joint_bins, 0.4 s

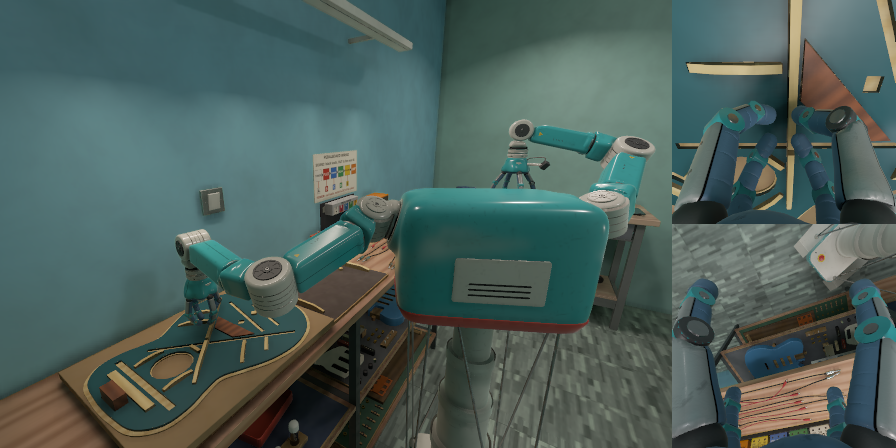R joints 104 64 -63 110 -61 103 164, 371 -196 346, 0 0 -100, 0 100 0, 126, tips 0 -73 123, 72 0 123, 0 72 123, -72 0 123. L joints -62 42 69 93 -105 97 -81, -90 722 80, 1 0 -100, 90 -43 1, 23, tips 0 18 123, 18 0 124, 0 -18 123, -18 0 124. Torso joints 467. Base. Camera -768 257 556, 95 14 -28, 14 -99 -2

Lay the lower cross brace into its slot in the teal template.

128 128 128 128 128 128 128 255 128 128 128 128 128 128 128 128 128 128 128 128 146 158 117 81 123 123 116 46 128 128 128 128 128 128 128 128 128 128 128 128 127 128 128 128
